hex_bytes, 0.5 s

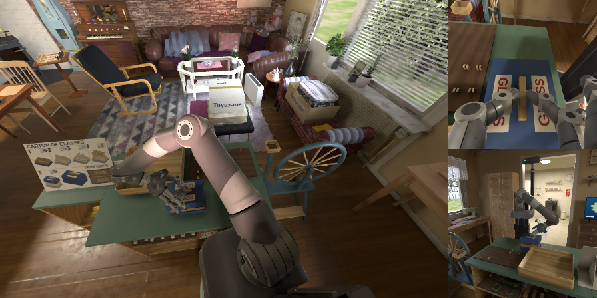R -207 754 380, 77 64 4, 9 -4 -100, 6, tips 0 -15 175, 30 99 175, 0 14 177, -30 103 173. Base. Camera 915, 0 75 66, 100 0 0

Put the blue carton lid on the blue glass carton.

78B7FF869800800800FFF800800800800800800800800800800800800800800800
